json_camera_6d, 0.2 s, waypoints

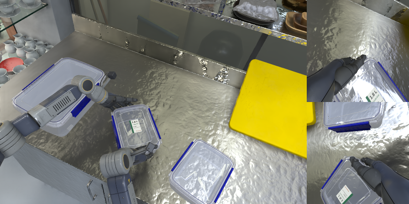R -60 145 854, -8 -52 85, 44 74 50, 32, tips 69 88 86, 32 130 109, 6 140 115, -20 131 110, -46 110 96. L -105 58 947, 61 78 14, -12 26 -96, 13, tips 69 -88 87, 30 -113 118, 5 -118 126, -19 -110 120, -41 -94 104. Camera 843, 9 -64 -76
{"right": {"position": [-0.060, 0.145, 0.854], "rotation": [0.892, -0.417, -0.174, 0.445, 0.743, 0.500], "gripper": 0.032, "thumb": [0.069, 0.088, 0.086], "index": [0.032, 0.130, 0.109], "middle": [0.006, 0.140, 0.115], "ring": [-0.020, 0.131, 0.110], "little": [-0.046, 0.110, 0.096]}, "left": {"position": [-0.105, 0.058, 0.947], "rotation": [0.781, -0.569, -0.257, -0.123, 0.264, -0.957], "gripper": 0.013, "thumb": [0.069, -0.088, 0.087], "index": [0.030, -0.113, 0.118], "middle": [0.005, -0.118, 0.126], "ring": [-0.019, -0.110, 0.120], "little": [-0.041, -0.094, 0.104]}}

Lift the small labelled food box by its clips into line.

{"right": {"position": [-0.066, 0.137, 0.857], "rotation": [0.891, -0.420, -0.175, 0.442, 0.710, 0.548], "gripper": 0.016, "thumb": [0.069, 0.087, 0.087], "index": [0.034, 0.118, 0.117], "middle": [0.002, 0.132, 0.120], "ring": [-0.022, 0.124, 0.115], "little": [-0.046, 0.110, 0.096]}, "left": {"position": [-0.099, 0.071, 0.942], "rotation": [0.794, -0.550, -0.260, -0.153, 0.233, -0.960], "gripper": 0.000, "thumb": [0.069, -0.088, 0.087], "index": [0.025, -0.081, 0.124], "middle": [0.005, -0.117, 0.126], "ring": [-0.019, -0.110, 0.120], "little": [-0.041, -0.094, 0.104]}}
